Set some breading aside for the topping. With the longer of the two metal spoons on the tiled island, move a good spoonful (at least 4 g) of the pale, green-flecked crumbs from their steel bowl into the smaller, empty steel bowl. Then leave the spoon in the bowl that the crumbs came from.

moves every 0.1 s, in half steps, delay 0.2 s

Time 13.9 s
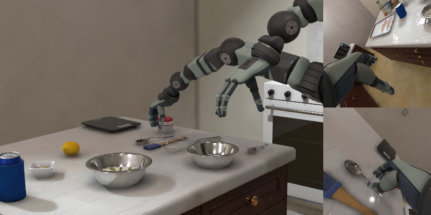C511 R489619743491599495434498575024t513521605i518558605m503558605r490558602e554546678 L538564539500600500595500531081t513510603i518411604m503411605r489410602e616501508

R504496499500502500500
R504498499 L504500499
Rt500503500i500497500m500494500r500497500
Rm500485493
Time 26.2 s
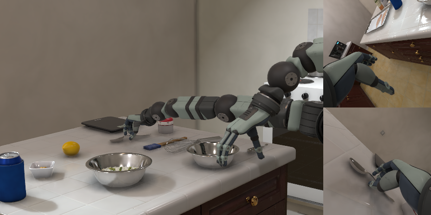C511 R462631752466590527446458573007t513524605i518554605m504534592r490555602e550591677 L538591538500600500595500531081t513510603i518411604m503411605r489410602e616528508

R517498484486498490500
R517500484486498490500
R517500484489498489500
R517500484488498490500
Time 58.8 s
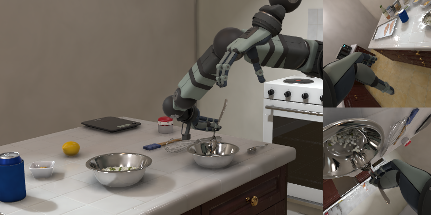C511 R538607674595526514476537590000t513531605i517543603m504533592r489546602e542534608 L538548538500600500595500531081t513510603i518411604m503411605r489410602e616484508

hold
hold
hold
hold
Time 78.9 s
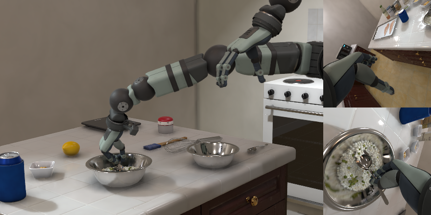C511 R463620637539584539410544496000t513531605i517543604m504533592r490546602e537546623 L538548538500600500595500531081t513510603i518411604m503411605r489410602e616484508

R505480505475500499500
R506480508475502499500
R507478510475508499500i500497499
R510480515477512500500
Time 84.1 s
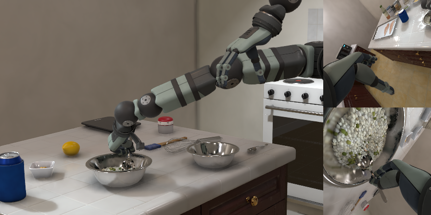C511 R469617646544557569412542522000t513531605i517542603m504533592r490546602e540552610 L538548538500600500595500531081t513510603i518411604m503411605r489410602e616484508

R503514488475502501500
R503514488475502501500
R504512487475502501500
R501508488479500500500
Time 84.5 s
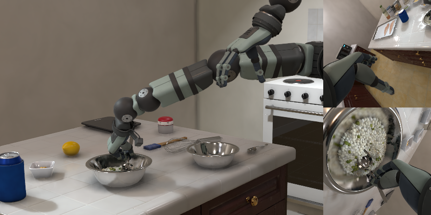C511 R469620643545568558412545516000t513531605i517542603m504533592r490546602e539549614 L538548538500600500595500531081t513510603i518411604m503411605r489410602e616484508

R501506490485500500500
R497502489489500501500
R495498488491500502500
R495494488491500502500
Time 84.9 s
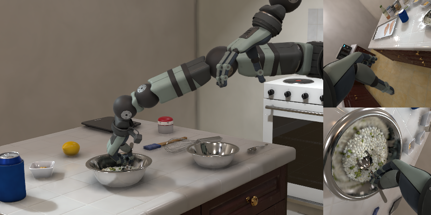C511 R468623641545575548412547510000t513531605i517542603m504533592r490546602e538547618 L538548538500600500595500531081t513510603i518411604m503411605r489410602e616484508

R498492491489500501500
R502490494487500501500
R504486495485500502500
R505484497481500501500
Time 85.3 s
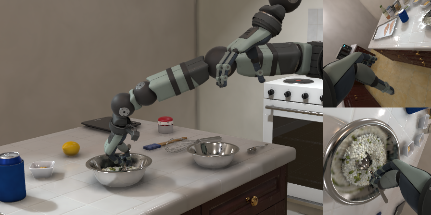C511 R467622638545578543412547507000t513531605i517542603m504533592r490546602e537547621 L538548538500600500595500531081t513510603i518411604m503411605r489410602e616484508

R506482500479500500500
R506482502479500500500
R503482503477502500500
R505482505477504500500
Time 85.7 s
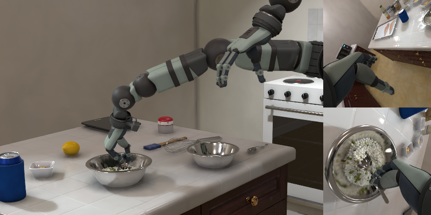C511 R467619638544584531412547500000t513531605i517542603m504533592r490546602e537542625 L538548538500600500595500531081t513510603i518411604m503411605r489410602e616484508

R507480506477504500500
R510480509475506499500
R513480512475510499500
R517480515475514499500
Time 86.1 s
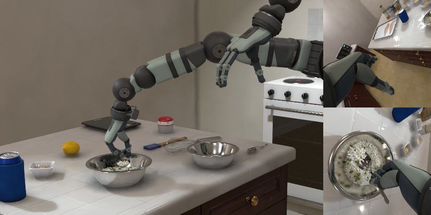C511 R467616638545588516412546494000t513531605i517542603m504533592r490546602e537538632 L538548538500600500595500531081t513510603i518411604m503411605r489410602e616484508

R518482511477514500500
R516486509483512501500
R511488505489510501500
R508492502494506500500
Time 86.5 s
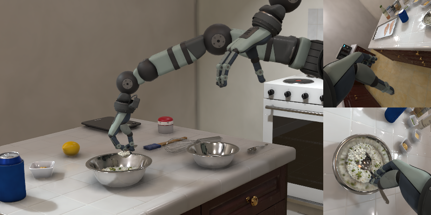C511 R469613641546589499411546494000t513531605i517542603m504533592r490546602e538533641 L538548539500600500595500531081t513510603i518411604m503411605r489410602e616484508

hold
hold
R504498499
hold
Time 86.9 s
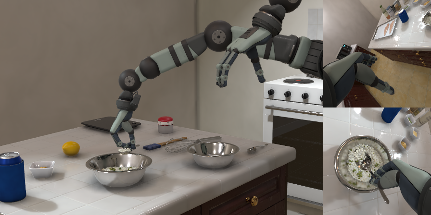C511 R470612641546589492411545496000t513531605i517542603m504533592r490546602e539531644 L538548538500600500595500531081t513510603i518411604m503411605r489410602e616484508

hold
hold
hold
hold
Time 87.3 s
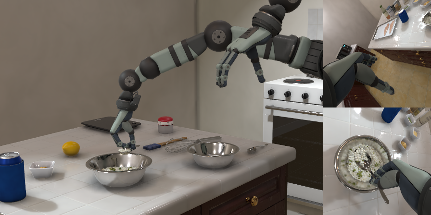C511 R470612641546589492411546496000t513531605i517542603m504533592r490546602e539531644 L538548539500600500595500531081t513510603i518411604m503411605r489410602e616484508

hold
hold
R519498507500502500500
R535498516500504500500
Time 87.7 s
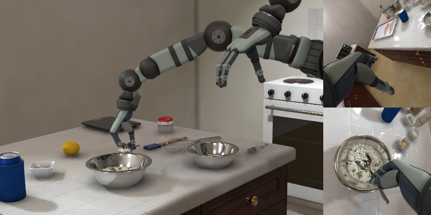C511 R470612641546589492411546496000t513531605i517542603m504533592r490546602e539531644 L538548539500600500595500531081t513510603i518411604m503411605r489410602e616484508

R549496524499508502500
R560496529499510502500
R577498538498512499500e525448515
R590498544499514498500
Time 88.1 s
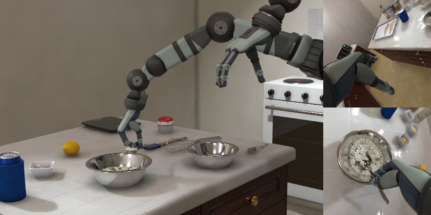C511 R477612645545589490411545499000t513531605i517542603m504533592r490546602e541524646 L538548539500600500595500531081t513510603i518411604m503411605r489410602e616484508

R597498548498516499500
R601498549498518499500
R603498549498518499500
R602498551499516498500
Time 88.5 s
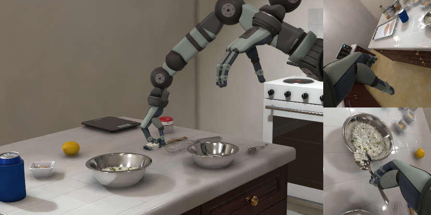C511 R495612655544589484411545508000t513531605i517542603m504533592r490546602e548512650 L538548538500600500595500531081t513510603i518411604m503411605r489410602e616484508

R601498549499516498500
R601500549498516499500
R601500549498518499500
R599498548499516498500
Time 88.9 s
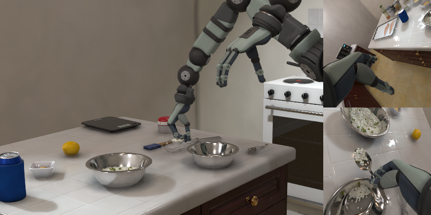C511 R515612665542588477413546519000t513531605i517542603m504533592r490546602e557503657 L538548539500600500595500531081t513510603i518411604m503411605r489410602e615484508

R593498545499514498500
R586500543501514498500
R569500534501512498500
R555500526499508498500e512496510
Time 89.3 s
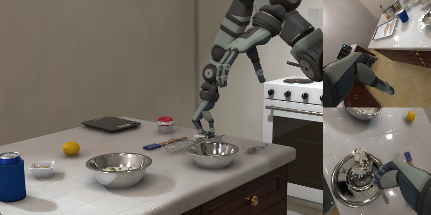C511 R535613676539587471416547528000t513531605i517542603m504533592r490546602e566498665 L538547539500600500595500531081t513510603i518411604m503411605r489410602e615484508

R538500519499506498500t498502499e498500499
R525500515e491504493
R514500508503500497500
R507502504508500494500
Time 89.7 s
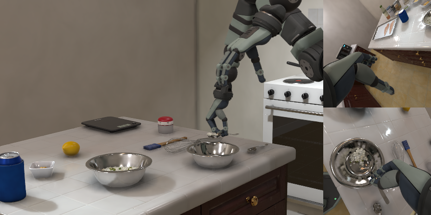C511 R545613681539587468419548533000t513531604i517542603m504533592r490546602e569497667 L538547539500600500595500531081t513510603i518411604m503411605r489410602e615485508

R504504501513500489500
R504506499516500486500
R502508499519500483500
R501506498524500480500
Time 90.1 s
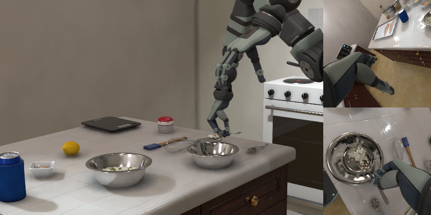C511 R546614682544586474422551536000t513531604i517542603m504533592r490546602e566497664 L538547539500600500595500531081t513510603i518411604m503411605r489410602e615485508

R499504496527500476500e459512439
R500500494530500475500m500501501
R497492495529500477500
R497488495529500477500
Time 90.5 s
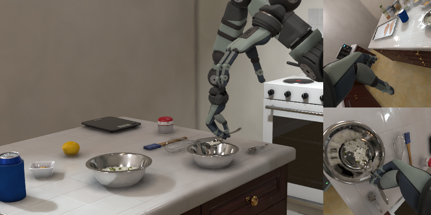C511 R546616682557582489430555545000t513531604i517542603m504533592r490546602e558500653 L538547538500600500595500531081t513510603i518411604m503411605r489410602e615485508

R496484493529500477500
R496484491529500477500m500499500
R494486490529500477500m500499500
R495486488530498475500m500500499
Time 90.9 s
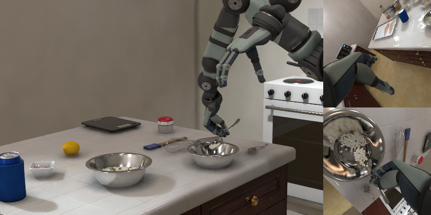C511 R546613682570571505439555557000t513531604i517542603m504533592r490546602e551504637 L538548538500600500595500531081t513510603i518411604m503411605r489410602e615484508

R493486488530498475500m500501500
R493486488531500478500
R492488485529500477500
R492488485529500477500
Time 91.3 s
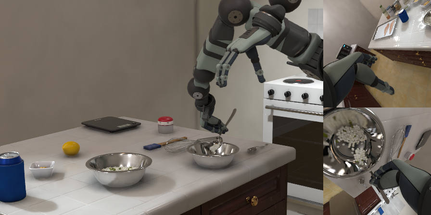C511 R544610680581556520448551569000t513531604i517542603m504534592r490546602e547511622 L538548538500600500595500531081t513510603i518411604m503411605r489410602e615484508

R492490485529500477500
R492490485527500478500
R491492487522500481500
R494494490519500484500
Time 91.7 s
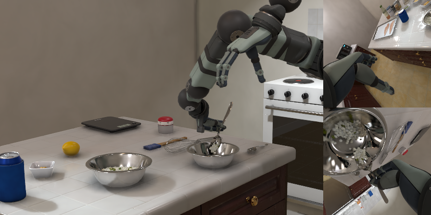C511 R543608678588539528455544578000t513531604i517542603m504534592r490546602e545523610 L538548538500600500595500531081t513510603i518411604m503411605r489410602e615484508

R496494493515500490500i500498499
R498496493510500493500
hold
hold
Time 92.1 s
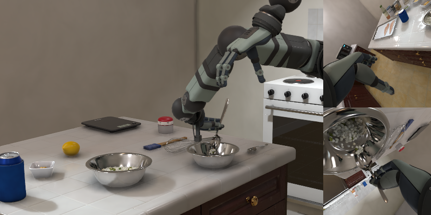C511 R541606675591523533460537584000t513531604i517541603m504534592r490546602e545532603 L538548538500600500595500531081t513510603i518411604m503411605r489410602e616484508

hold
hold
hold
hold
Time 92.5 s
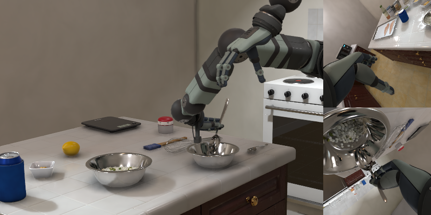C511 R541606675592522533461536585000t513531604i517541603m504534592r490546602e545534602 L538548538500600500595500531081t513510603i518411604m503411605r489410602e616484508

hold
R504474499495500503500
R503450497490502507500
R496440493486504513500
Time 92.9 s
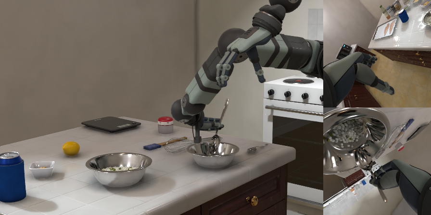C511 R541606675592522533461537584000t513531604i517541603m504534592r490546602e545534602 L538548538500600500595500531081t513510603i518411604m503411605r489410602e615484508

R489446489482502514500
R467470483479496517500
R444492476478488519500
R423506470478480519500
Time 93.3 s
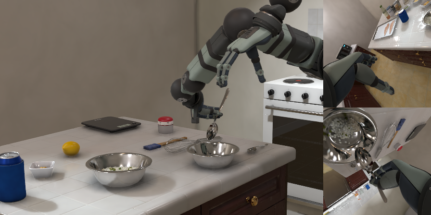C511 R539596674590531529459542581000t513531604i517541603m504534592r490546602e548521604 L538548538500600500595500531081t513510603i518411604m503411605r489410602e616484508

R412508467481474517500
R404508465481470517500
R399508466481470516500
R399508466479470515500
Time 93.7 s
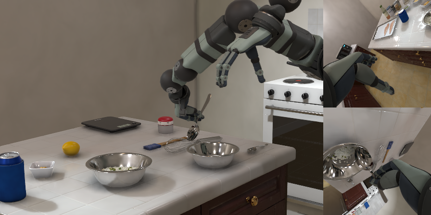C511 R521597667579549536441547566000t513531604i517541603m504534592r490546602e550515607 L538548538500600500595500531081t513510603i518411604m503411605r489410602e615484508

R399510468480470513500
R397510467482470512500
R398512465482470512500
R400510464481470509500
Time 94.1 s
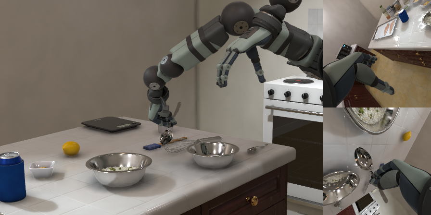C511 R502599661567561543426549547000t513531604i517541603m504534592r490546602e547517610 L538548538500600500595500531081t513510603i518411604m503411605r489410602e616484508

R400510464481472509500
R408508466483474508500
R418508467485478508500
R442506471488484505500
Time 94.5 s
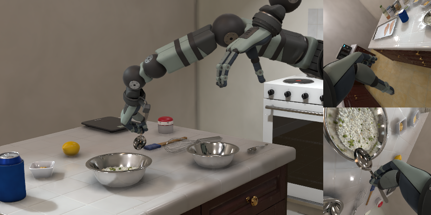C511 R477602652551572547415548521000t513531604i517541603m504534592r490546602e542525617 L538548538500600500595500531081t513510603i518411604m503411605r489410602e616484508

R465506476491490504500
R484510481493494502500
R497518482495498503500
R502534484496500501500
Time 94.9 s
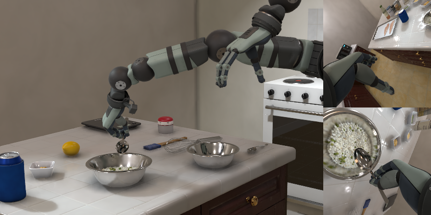C511 R465604647545576547412547508000t513531604i517542603m504534592r490546602e538536623 L538548539500600500595500531081t513510603i518411604m503411605r489410602e616484508

R502544484
R504558487498500499500
R503560488498500501500
R507554491
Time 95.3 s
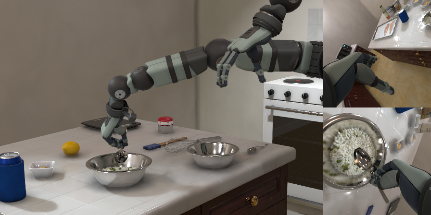C511 R464612644544578545412547506000t513531604i517542603m504534592r490546602e537542624 L538547538500600500595500531081t513510603i518411604m503411605r489410602e616484508

R508538494
R507520496
hold
hold
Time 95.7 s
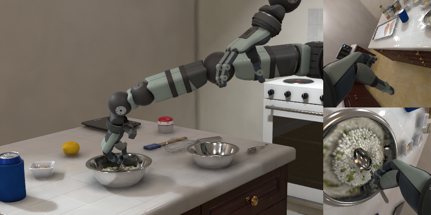C511 R464623642544578544412546506000t513531604i517542603m504534592r490546602e537551624 L538548538500600500595500531081t513510603i518411604m503411605r489410602e616484508

hold
hold
hold
R508498500
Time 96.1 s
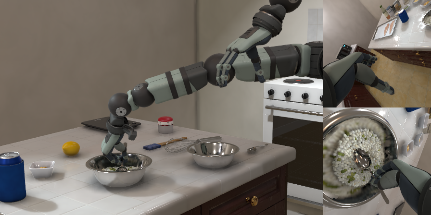C511 R464623642544579544412546506000t513531604i517542603m504534592r490546602e537553625 L538548538500600500595500531081t513510603i518411604m503411605r489410602e616484508

hold
hold
hold
hold
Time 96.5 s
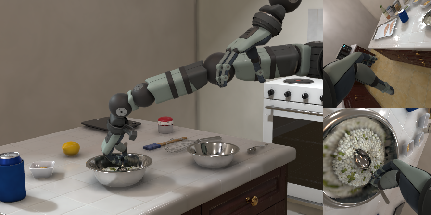C511 R464623642544578544412546506000t513531604i517542603m504533591r490546602e537552624 L538548538500600500595500531081t513510603i518411604m503411605r489410602e616484508

hold
hold
hold
hold
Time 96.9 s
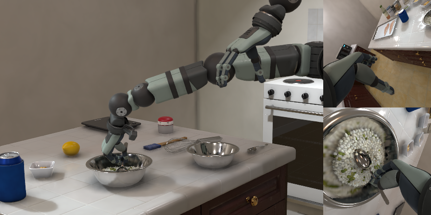C511 R464623642544579544412546506000t513531604i517542603m504533591r490546602e537552624 L538548538500600500595500531081t513510603i518411604m503411605r489410602e616484508

hold
hold
hold
hold
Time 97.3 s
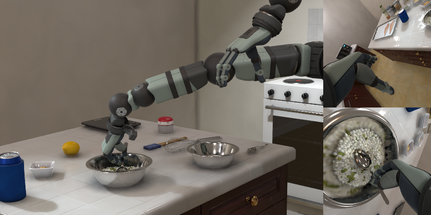C511 R464623642544579544412546506000t513531604i517542603m504533591r490546602e537552624 L538548538500600500595500531081t513510603i518411604m503411605r489410602e616484508

hold
hold
hold
hold
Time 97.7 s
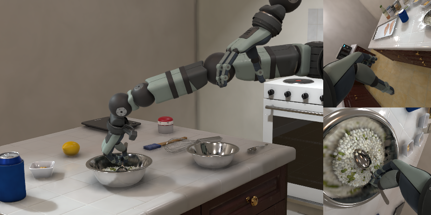C511 R464623642544579544412546506000t513531604i517542603m504533591r490546602e537552624 L538548538500600500595500531081t513510603i518411604m503411605r489410602e616484508

hold
hold
hold
hold
